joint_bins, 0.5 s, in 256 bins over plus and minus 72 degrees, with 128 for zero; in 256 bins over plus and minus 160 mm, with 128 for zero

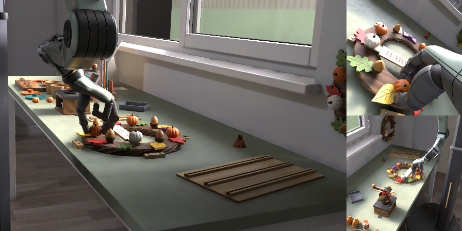R joints -94 -44 130 -37 -93 101, 199 88 50, 1 1 -100, 99 -12 1, 29, tips 20 28 149, 31 76 149, 8 77 149, -13 51 67. Torso joints 704. Base. Camera -136 -1243 380, 39 90 -20, 92 -39 5

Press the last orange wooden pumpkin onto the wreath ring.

128 128 128 128 128 128 31 128 128 128 128 128 128 128 128 128 128 128 128 127 128 128 128
